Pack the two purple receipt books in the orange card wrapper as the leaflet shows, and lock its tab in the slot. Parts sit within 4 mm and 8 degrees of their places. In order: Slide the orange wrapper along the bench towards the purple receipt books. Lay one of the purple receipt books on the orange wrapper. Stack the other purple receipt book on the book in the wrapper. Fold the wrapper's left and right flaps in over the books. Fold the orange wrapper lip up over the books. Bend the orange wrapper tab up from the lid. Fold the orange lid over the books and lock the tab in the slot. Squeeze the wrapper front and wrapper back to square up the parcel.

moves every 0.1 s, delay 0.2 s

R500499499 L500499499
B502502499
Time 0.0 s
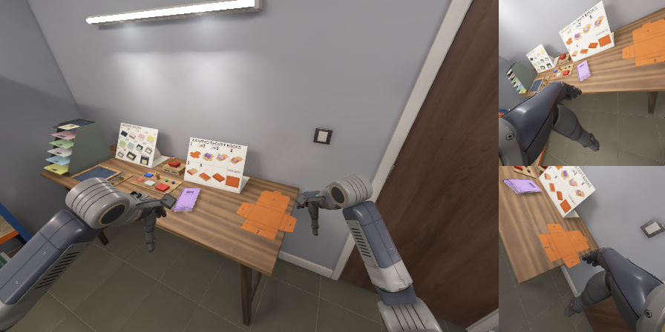C532 R547619358500600500484500599096t515488623i521606624m504606625r487607622l472604602e581622285 L431608337500600500516500401096t515512623i521394624m504394625r487393622l472396602e385597267 E490531

B506506495
B512511489
B519517484
B525523479
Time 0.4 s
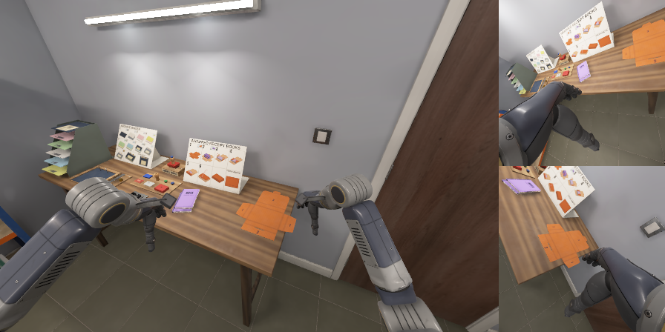C532 R546619358500600500484500599096t515488623i521606624m504606625r487607622l472604602e580622286 L431607338500600500516500401096t515512623i521394624m504394625r487393622l472396602e384597267 E490531

B530528475
B535532471
B540536467
B544539463
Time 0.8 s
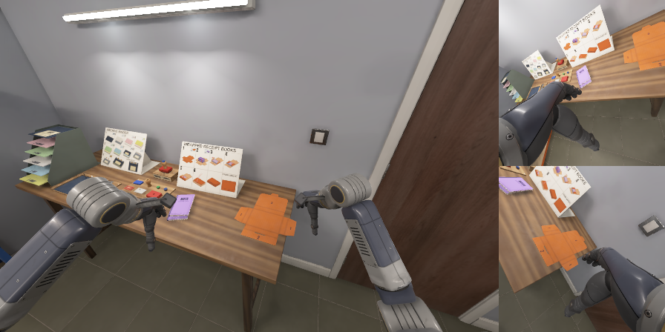C532 R546619358500600500484500599096t515488623i521606624m504606625r487607622l472604602e582622285 L431608338500600500516500401096t515512623i521394624m504394625r487393622l472396602e386597265 E490531

R500500499 B547541460
B550543459
L500500499 B552545458
B553547457
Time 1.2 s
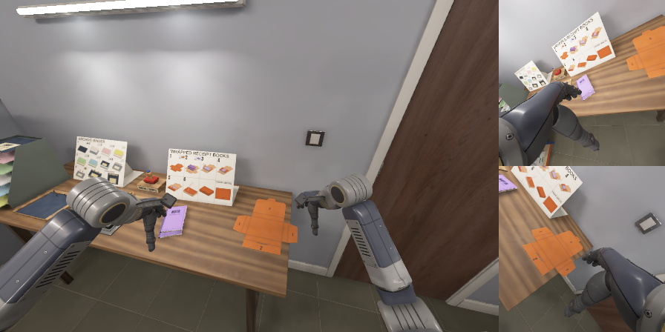C532 R547619358500600500484500599096t515488623i521606624m504606625r487607622l472604602e583622285 L431608338500600500516500401096t515512623i521394624m504394625r487393622l472396602e387597264 E490531

B553547456
B552546456
B551544457
B549543459
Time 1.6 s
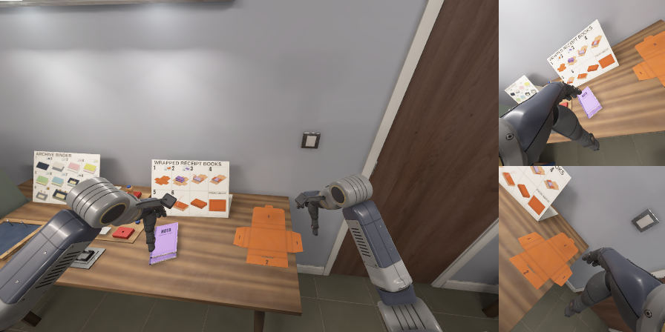C532 R547619358500600500484500599096t515488623i521606624m504606625r487607622l472604602e583622284 L431608337500600500516500401096t515512623i521394624m504394625r487393622l472396602e387597263 E490531

B546540462
B542537465
B537534469
B533530472
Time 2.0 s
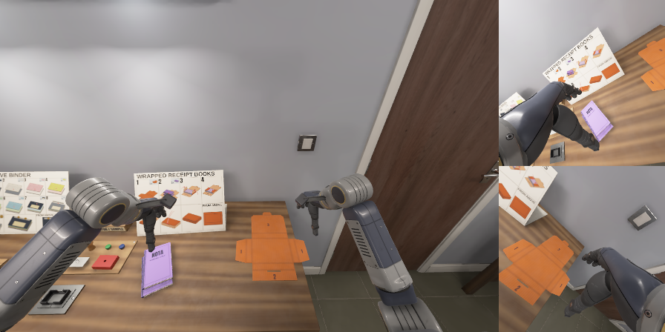C532 R547619358500600500484500599096t515488623i521606624m504606625r487607622l472604602e583622284 L431608337500600500516500401096t515512623i521394624m504394625r487393622l472396602e387597263 E490531

B528525476
B522520481
B516515487
B510510492
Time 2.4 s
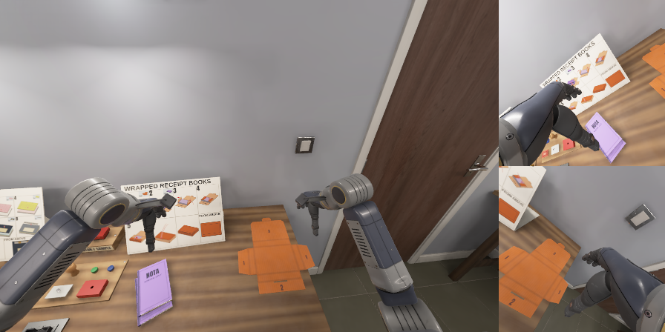C532 R547619357500600500484500599096t515488623i521606624m504606625r487607622l472604602e583622284 L431608337500600500516500401096t515512623i521394624m504394625r487393622l472396602e386597265 E490531

hold
hold
hold
hold
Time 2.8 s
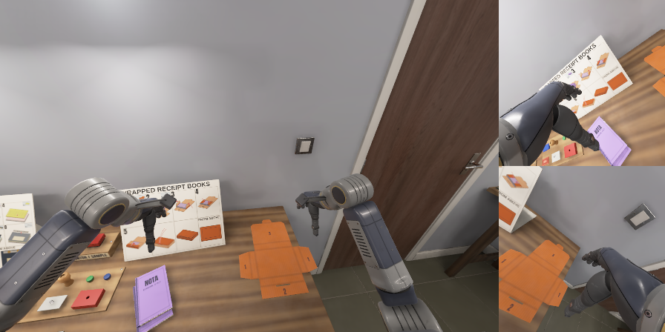C532 R547619357500600500484500599096t515488623i521606624m504606625r487607622l472604602e582622284 L431608337500600500516500401096t515512623i521394624m504394625r487393622l472396602e385597266 E490531

hold
hold
hold
hold
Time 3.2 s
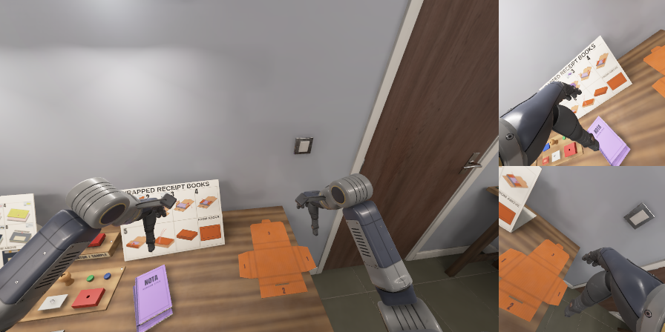C532 R547619358500600500484500599096t515488623i521606624m504606625r487607622l472604602e581622285 L431608337500600500516500401096t515512623i521394624m504394625r487393622l472396602e384597267 E490531

hold
hold
R500500499 L500500499
R500505499e500505501 L500505499e500505501
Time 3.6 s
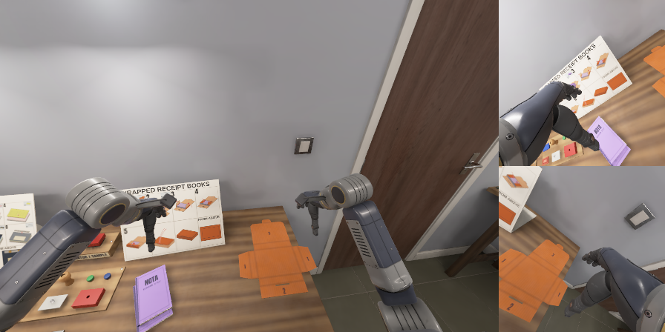C532 R547619358500600500484500599096t515488623i521606624m504606625r487607622l472604602e581622285 L431608337500600500516500401096t515512623i521394624m504394625r487393622l472396602e385597267 E490531

R500513499e500513501 L500513499e500513501
R500520499e499520500 L500520499e501521500
R500524499e499522499 L500524499e501524499
R500524499e499523498 L500525499e501524499
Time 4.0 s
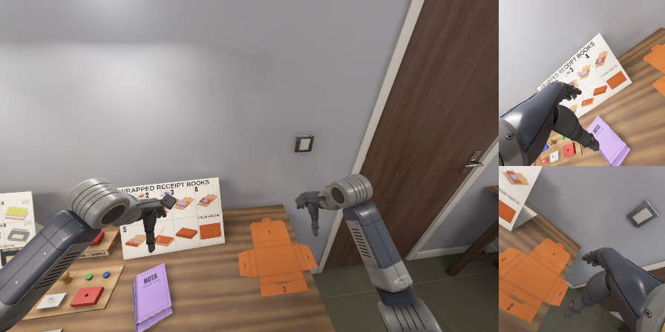C532 R547620358500600500484500599096t515488623i521606624m504606625r487607622l472604602e581621285 L431608337500600500516500401096t515512623i521394624m504394625r487393622l472396602e384596267 E490531

R500521499e499521500 L500521499e500521500
R500514499e501517504 L500514499e500516503
R500506499e502509505 L500506499e500509503
hold
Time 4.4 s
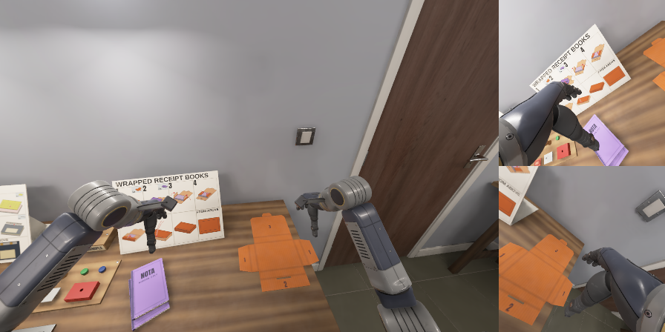C532 R547621358500600500484500599096t515488623i521606624m504606625r487607622l472604602e581622284 L431609337500600500516500401096t515512623i521394624m504394625r487393622l472396602e385597266 E490531

hold
hold
hold
hold
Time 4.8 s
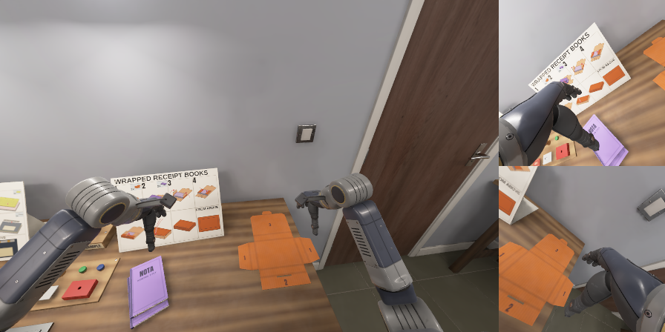C532 R547619358500600500484500599096t515488623i521606624m504606625r487607622l472604602e581622285 L431608337500600500516500401096t515512623i521394624m504394625r487393622l472396602e385597267 E490531

Lt500503499i500496498m500498499
Lt500511495i500486493m500491496r500495498l500498499
Lt500518489i500481488m500485491r500489494l499493495
Lt504521485i500480486m500484489r500480487l498485488
Lt500514488i500486487m500485487r500484488l498483485
Lt500508493m500489491r500491492l499488488
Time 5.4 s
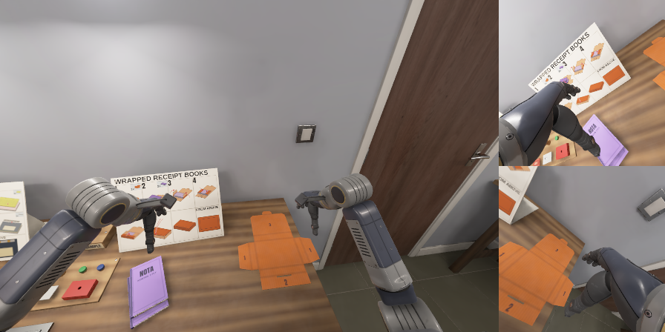C532 R547619358500600500484500599096t515488623i521606624m504606625r487607622l472604602e581622285 L431608337500600500516500401096t515522619i521384620m504386621r487388620l472394601e385597267 E490531

Lt497502497r500494494
Ll499496495
Lt499500499l499497496
Ri499500500m500493500r500499500
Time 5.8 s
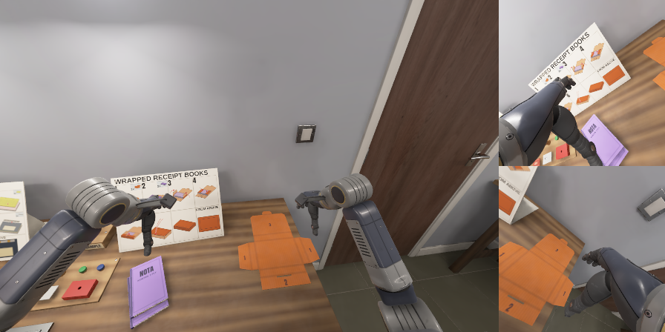C532 R547619358500600500484500599096t515488623i521606624m504606625r487607622l472604602e581622285 L431608337500600500516500401096t516536607i521371607m504370609r487373607l471379589e385597267 E490531

Ri497500500m500467494r500480501l501492504 Ll499497496
Ri495500500m501444473r501448487l503463506 Ll499497496
Ri495500500m502448456r502437457l507439486
Rm501471460r502457447l507445457
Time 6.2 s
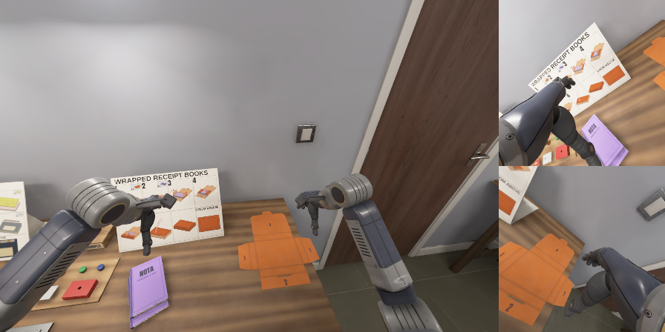C532 R547619358500600500484500599096t515488623i520606624m504595625r487602622l472603603e581622285 L431608337500600500516500401096t515536606i521370607m504369608r487370605l470378587e385597267 E490531

Rm501491478r502485460l505472453
Rm501498493r501498486l501496471
Rm500500494r500500498l500500493
Rm500500495r500500498l500500498
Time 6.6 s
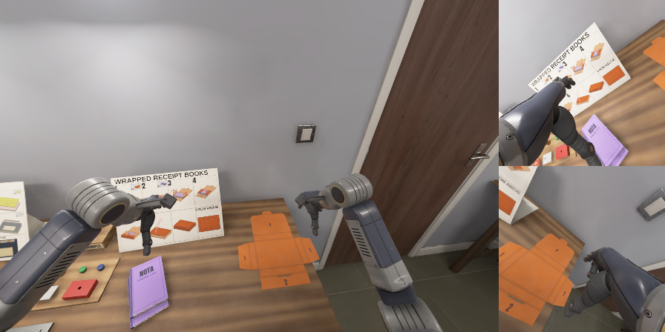C532 R547619358500600500484500599072t515488623i515605624m506544580r490540572l480538570e581622285 L431608337500600500516500401096t515536606i521370607m504369608r487370605l470377586e385597267 E490531

Rr500500498l500500498
Rr500500498l500500498
Rr500500498l500500499
hold
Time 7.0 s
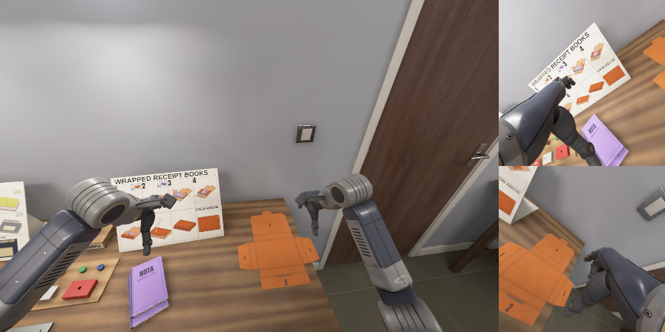C532 R547619358500600500484500599072t515488623i515605624m506544574r490540568l479539561e581622285 L431608337500600500516500401096t515536606i521370607m504369608r487370605l470377586e385597267 E490531

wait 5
E503508
E509531
E518557
E522572
E520565
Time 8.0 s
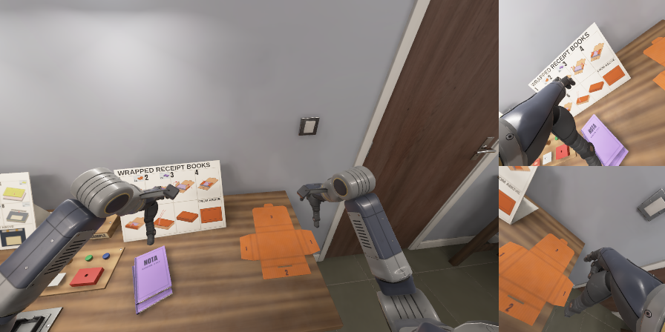C536 R549618357500600500486500599072t515488623i515605624m506544574r490540566l479538560e582620284 L433606339500600500514500401096t515536606i521370607m504369608r487370605l470377586e385596270 E491535

hold
hold
hold
hold
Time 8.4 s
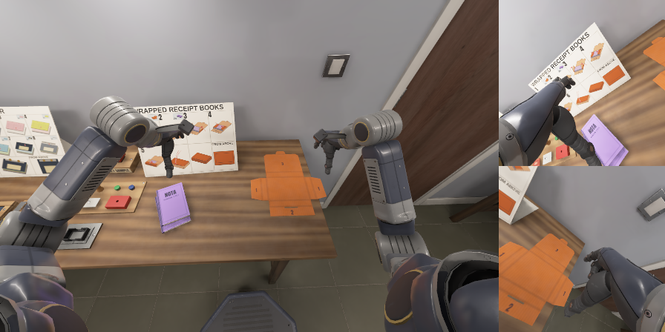C550 R559612355500600500493500600072t515488623i515605624m506544574r490540566l479538560e586615279 L442601346500600500507500400096t515536606i521370607m504369608r487370605l470377586e389590280 E496549

hold
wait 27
R498500499500494500500 L497501498500507500500t500497503i500503503m500504503r500503503l501504504
R495501499500488500500 L494503497501513500500t500490509i500512510m500513510r500512510l502511511
R494503499500485500500 L493506496501516500500t500489510r500512510l502511510
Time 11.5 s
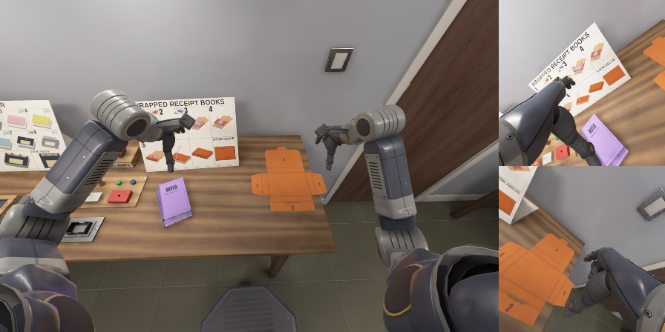C551 R559612355500600500493500600072t515488623i515605624m506544574r490540566l479538560e587615279 L442600346500600500505500400096t515536606i521370607m504370609r487370605l470377586e389590281 E496550

R493505500500485500500 L493508496500516500500t500490507i500513509m500512509r500513509l501505505
R494507500501486500500 L492511496500516500500t500493504i500506504m500505503r500506504l500502501
R494508500501486500500 L492512497501516500500t500495503i500505503m500504503r500504502
R493510499500486500500 L492515496501516499500i500499500m500501500
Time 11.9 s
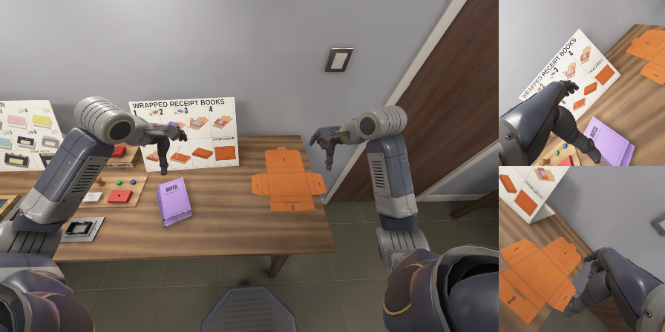C551 R557614355500600500471500596072t515488623i515605624m506543574r490540566l479538560e587615279 L439604345500600500481500402096t515525616i521384618m504383619r487383616l473390598e387594274 E496550

R493511499500486500500 L491517496500516499500t500501500i500504502m500504502e497509483
R494513499500487500500 L491518496500516500500t500505497i500501501m500501501
R494514500500487500500 L491519496500516500500t500499500i500501500m500499500
R493516500500487500500 L491521496500515500500t500488504i500505502m500502500
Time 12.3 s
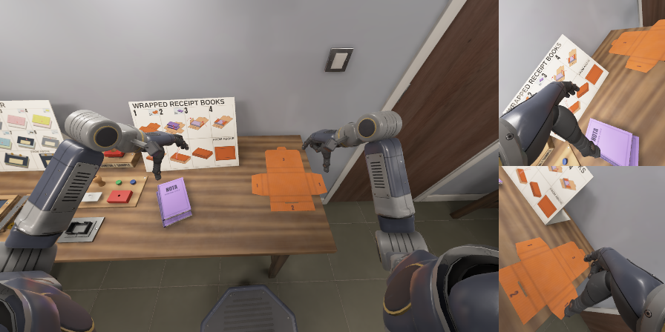C551 R554619355500600500452500588072t515488623i515605624m506543574r490540566l479538560e587616277 L436611344501600501458501409096t515521618i521387620m504387621r487386617l473392600e385599266 E496550

R493517500500487500500 L491522496500515500500t500497501i500499500m500500499
R493517500500487500500 L490523496501516500500t500497501i500502501m500502501
R493518499500487500500 L490524496501516500500t500504499i500497499m500499500
R492519499500488501500 L490524496500516500500m500499500
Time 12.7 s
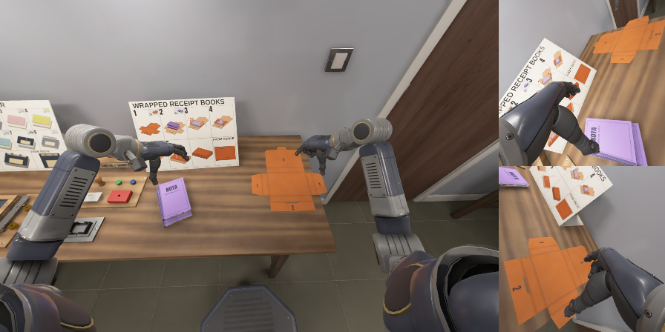C551 R551626356501600500436501576072t515488623i515605624m506543574r490540566l479538560e585617276 L432620343501600501438501421096t515516620i521388621m504388621r487386617l473392600e386603261 E496550

R492519500501488501500 L490525496500517501500i500498499
R493520500501488500500 L489529495500518501500e501502498
R493521500500488500500 L488533495500518500500e501502499
R493524500500488500500 L487536495500517500500
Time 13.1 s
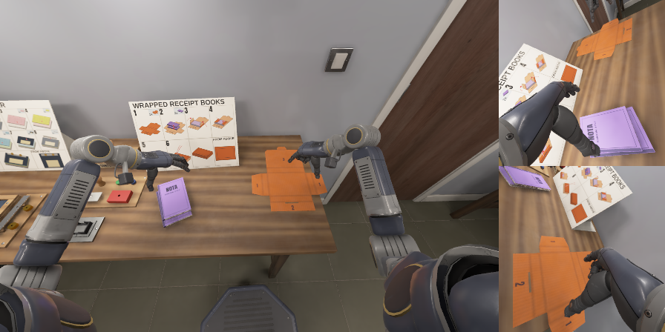C551 R548634356500600500422500563072t515488623i515605624m506543574r490540566l479538560e584619276 L427631342501600501420501439096t515519619i521387620m504387621r487386617l473392600e387606258 E496550

R493528500500488500500 L489537496500514500500
R492534499500489500500e497502500 L494532497501509500500
R492535499500490500500 L499525498
R496522499501494500500 L500513499
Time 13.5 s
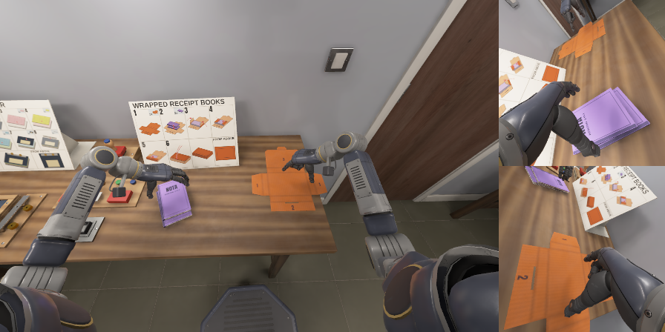C551 R545646357500600500412500548072t515488623i515605624m506543574r490540566l479538560e582619276 L422647340501600500409501459096t515519619i521387620m504387621r487386617l473392600e389608257 E496550

hold
L500499499
R501499499500500500500
hold
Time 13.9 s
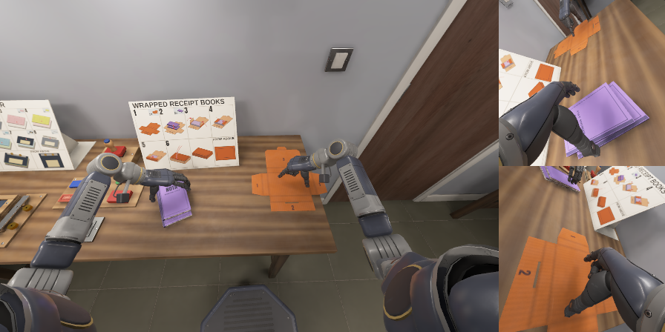C551 R543654356500600500409500541072t515488623i515605624m506543574r490540566l479538560e581620275 L422652340501600501408502460096t515519619i521387620m504387621r487386617l473392600e391610257 E496550

hold
hold
R500498499
L501498498
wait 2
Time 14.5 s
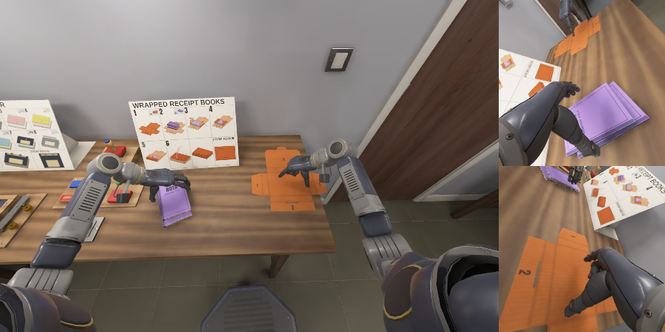C551 R543654357500600500409500541072t515488623i515605624m506543574r490540566l479538560e581620276 L422652340501600501408501460096t515519619i521387620m504387621r487386617l473392600e391610257 E496550

hold
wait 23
R501504499
R501508499
R501510499
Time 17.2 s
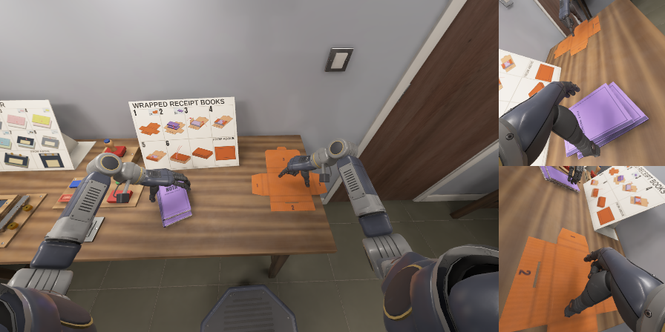C551 R543654357500600500409500541072t515488623i515605624m506543574r490540566l479538560e581620276 L422652340501600501408501460096t515519619i521387620m504387621r487386617l473392600e391611256 E496550

R501510500
R501510500
R500508499
R495505493500503500500
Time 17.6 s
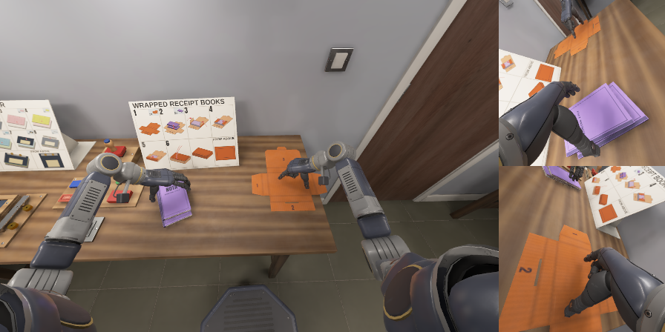C551 R543658357500600500409500541072t515488623i515605624m506543574r490540566l479538560e580621275 L422652340501600501408501460096t515519619i521387620m504387621r487386617l473392600e391611256 E496550

R488502487500506500500
R482500482500508500500
R479499478500510500500
R476499476500512500500
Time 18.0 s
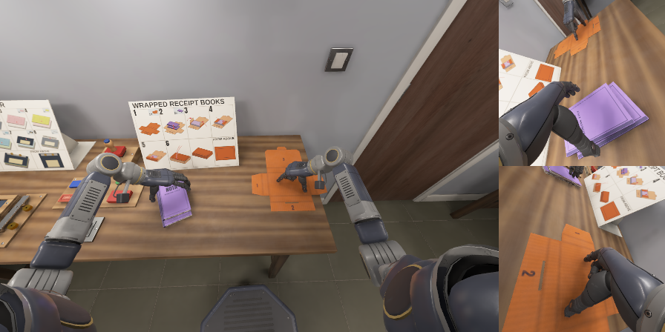C551 R541660354500600500411500545072t515488623i515605624m506543574r490540566l479538560e578624271 L422652340501600501408501460096t515519619i521387620m504387621r487386617l473392600e390611256 E496550

R476499475500512500500
R478500478500511500500
R482500482500509500500
R490499489
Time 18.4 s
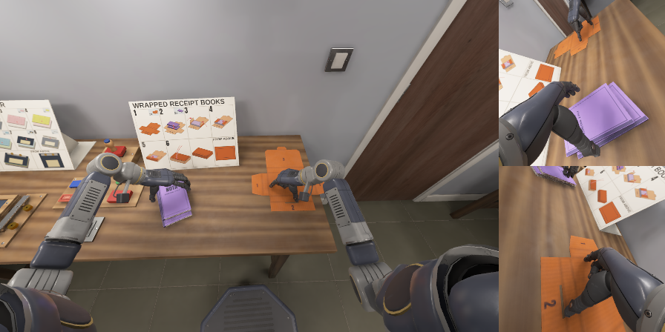C551 R531660345500600500419500559072t515488623i515605624m506543574r490540566l479538560e570630260 L422652340501600501408502460096t515519619i521387620m504387621r487386617l473392600e391611256 E496550

R497499496500501500500
hold
hold
hold
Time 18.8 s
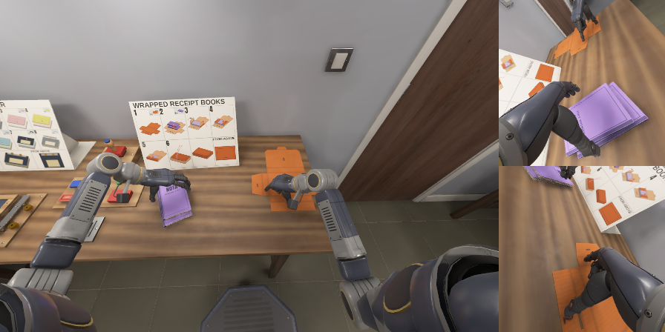C551 R526660340500600500425500566072t515488623i515605624m506543574r490540566l479538560e565633255 L422652340501600501408502460096t515519619i521387620m504387621r487386617l473392600e391610257 E496550

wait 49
R501500499
R501501499
R501503499
R500504499
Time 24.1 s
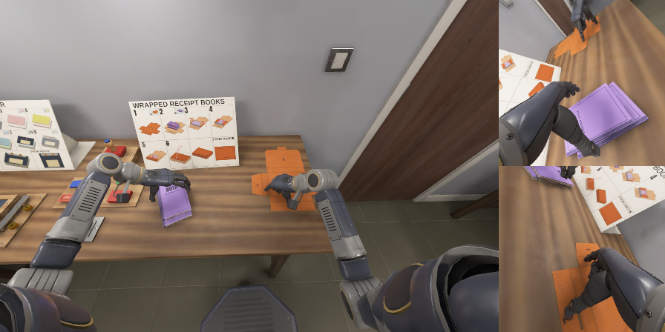C551 R526660340500600500424500565072t515488623i515605624m506543574r490540566l479538560e565633255 L422652340501600501408502460096t515519619i521387620m504387621r487386617l473392600e391611257 E496550

R500504499
R500504499
R501505499
R501500499
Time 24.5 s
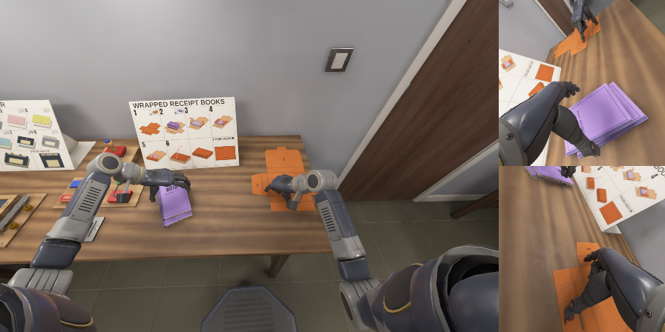C551 R526661340500600500424500565073t515487623i515606624m506543574r490540566l479538560e565633254 L422652340501600501408502460096t515519619i521387620m504387621r487386617l473392600e391611257 E496550

hold
Rt500501500
hold
Rt500502501
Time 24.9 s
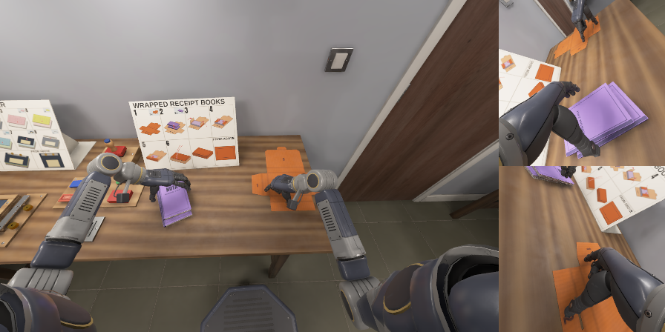C551 R526661340500600500424500565073t515487623i515606624m506543574r490540566l479538560e565633255 L422652340501600501408502460096t515519619i521387620m504387621r487386617l473392600e391611257 E496550

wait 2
Ri501500500
hold
Ri501499500
Ri500499500
Ri500498501
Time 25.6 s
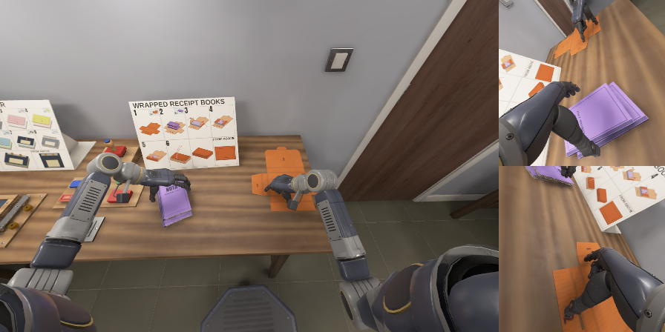C551 R526661340500600500424500565073t515487623i516606623m506543574r490540566l479538560e565633254 L422652340501600501408502460096t515519619i521387620m504387621r487386617l473392600e391610257 E496550

Ri500496501
Rt500502501i500495502
Ri500495501
Ri500495501
Ri500495501
Ri500495501
Ri500494502
Ri500493502
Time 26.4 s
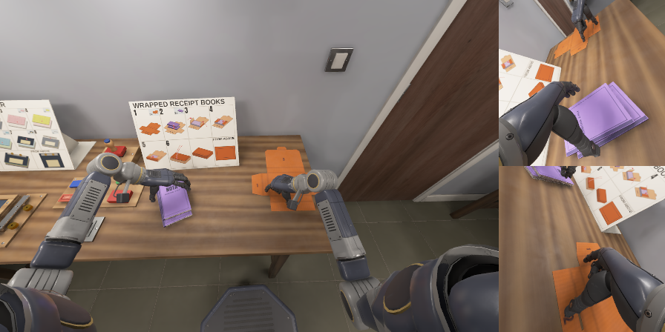C551 R526661340500600500424500565071t515487623i515602624m506543574r490540566l479538560e565633254 L422652340501600501408502460096t515519619i521387620m504387621r487386617l473392600e391611257 E496550

Rt501503501i501492502
hold
Ri501493502
Ri500493501
hold
Rt500501500i500493501
hold
Ri500493502
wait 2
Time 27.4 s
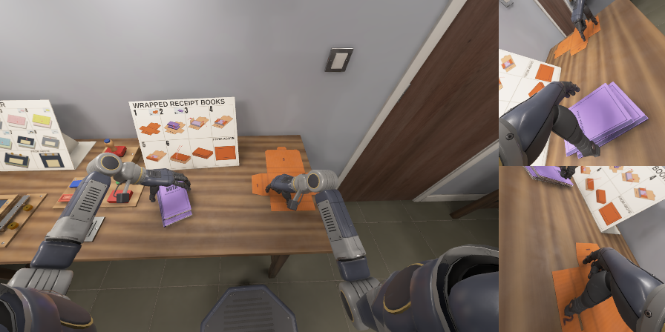C551 R526661341499600501424499565067t515489623i515598625m506543574r490540566l479538560e565633254 L422652340501600501408502460096t515519619i521387620m504387621r487386617l473392600e391611257 E496550

Ri501494501
Rt500500499
Rt500501499
Ri501495501
R501502498t500500501
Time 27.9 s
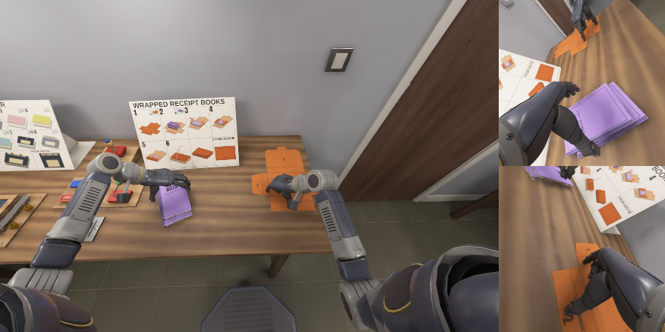C551 R526661341499600501424499565067t515489623i515598626m506543574r490540566l479538560e565633254 L422652340501600501408502460096t515519619i521387620m504387621r487386617l473392600e391611257 E496550

Rt500498501
hold
hold
hold
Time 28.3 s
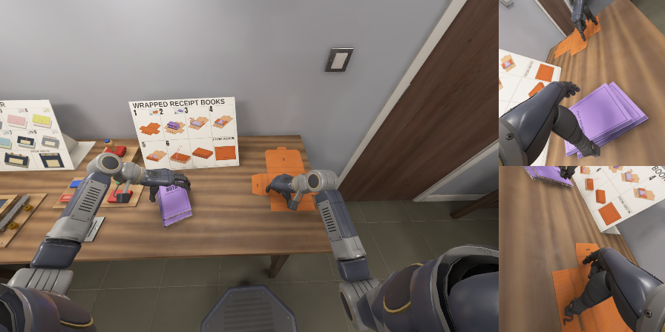C551 R526661341499600501424499566067t515488623i516597626m506543574r490540566l479538560e565633254 L422652340501600501408502460096t515519619i521387620m504387621r487386617l473392600e391611257 E496550

hold
hold
hold
hold
hold
Ri500494501
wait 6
Rt500499499
hold
Ri501494501
Rt500500501
hold
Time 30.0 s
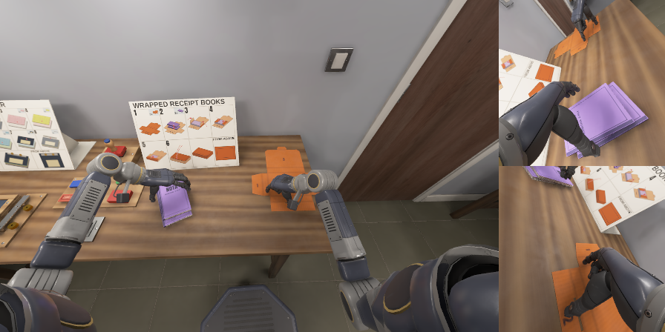C551 R526661341499600501424499565068t515487622i515597626m506543574r490540566l479538560e565633254 L422652340501600501408502460096t515519619i521387620m504387621r487386617l473392600e391611257 E496550

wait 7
Rt500501500
hold
hold
hold
hold
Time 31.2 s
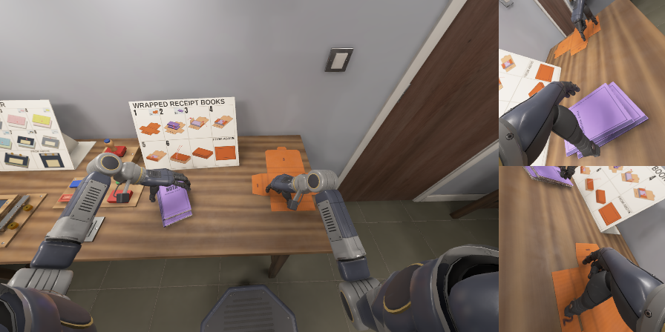C551 R526661341499600501424499566067t515488623i515597626m506543574r490540566l479538560e565633254 L422652340501600501408502460096t515519619i521387620m504387621r487386617l473392600e391611257 E496550

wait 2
R501504498
R500506497
R494507494499503499500
R486506490498506499500
R476506485498508499500t501500500
R470506482498509499500
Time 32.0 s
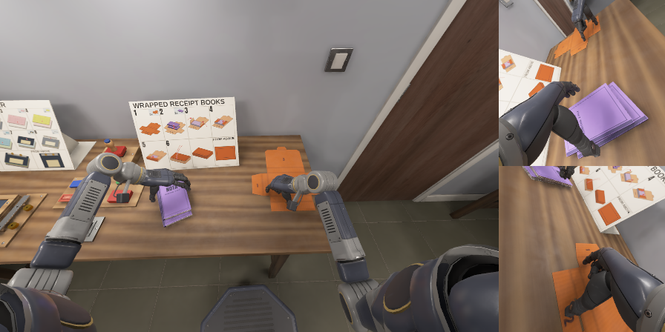C551 R525661340499600502426498567067t514488623i514596626m506543574r490540566l479538560e563634253 L422652340501600501408502460096t515519619i521387620m504387621r487386617l473392600e391611257 E496550

R467506481497510499500i504496501
R467506480497511499500
R470506482498510499500t502501500
R474506484498508499500i504496501
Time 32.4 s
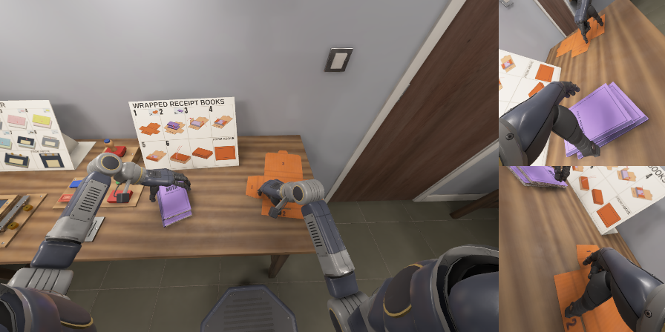C551 R514661335499600502436498577068t514487622i514595626m506543574r490540566l479538560e555635246 L422652340501600501408502460096t515519619i521387620m504387621r487386617l473392600e391611257 E496550

R484506489t501502500
R493506494498501499500t501503501i504496502
Rt501503501
R498506496t501504501i504496501
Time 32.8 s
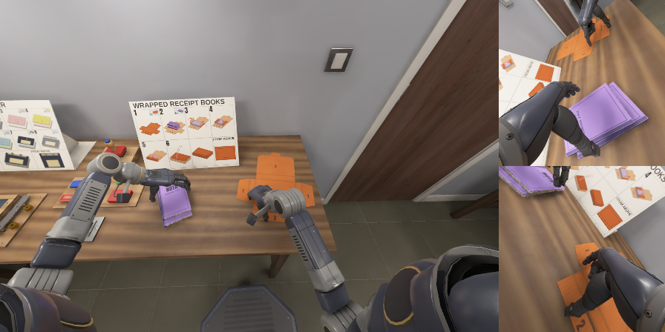C551 R504661330499600502446498584067t515488622i515595626m506543574r490540566l479538560e552635242 L422652340501600501408502460096t515519619i521387620m504387621r487386617l473392600e391610257 E496550

R498506496497499499500i504497501
Ri504498500
hold
hold
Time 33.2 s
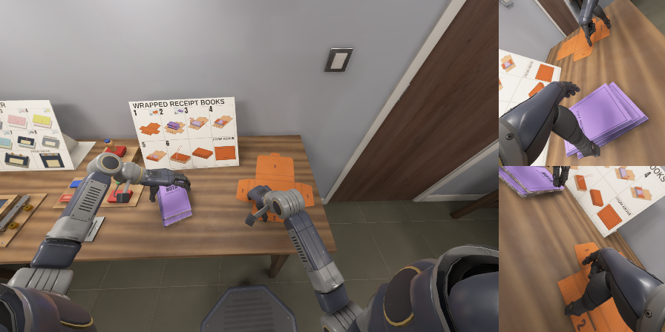C551 R504661330499600502447498585065t515490623i516596626m506543574r490540566l479538560e551635242 L422652340501600501408501460096t515519619i521387620m504387621r487386617l473392600e391611257 E496550

Ri503498501
R499506497i502497501
hold
hold
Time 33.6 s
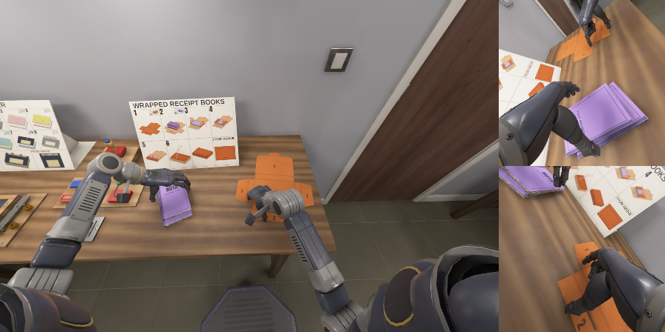C551 R504661330499600502447498585064t516491623i517597626m506543574r490540566l479538560e552635242 L422652340501600501408502460096t515519619i521387620m504387621r487386617l473392600e391611257 E496550

Ri501497501
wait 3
Ri501498500
hold
Ri501499500
R497506495498502499500
R493506490498507499500
R490506487498509499500t502501500
